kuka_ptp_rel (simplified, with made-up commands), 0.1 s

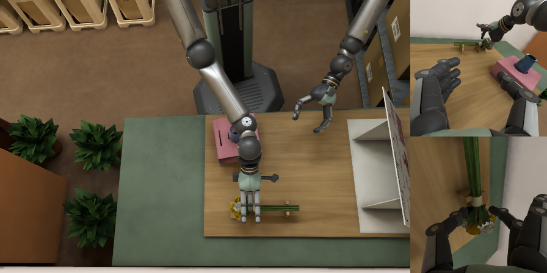R joints 36 -9 -18 46 25 -48 10, 780 -127 908, 60 -14 -79, 77 -17 62, 39, tips 0 -30 145, 23 99 132, 0 27 146, -23 98 133. L joints 33 57 -83 98 18 7 154, 561 138 978, 67 -70 -27, -67 -72 19, 69, tips 0 44 145, 23 -42 147, 0 -43 147, -23 -43 147. Torso joints 905. Base. Camera 980 -184 2176, -36 -3 -93, 21 97 -11

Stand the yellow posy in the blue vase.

R: PTP_REL {A1 1.07, A2 -0.31, A3 0.24, A4 -2.46, A5 -0.55, A6 1.27, A7 0.69}
R: GRIP(37.4)
R: SET_middle({middle_x 0.0, middle_y -1.2, middle_z 0.7})
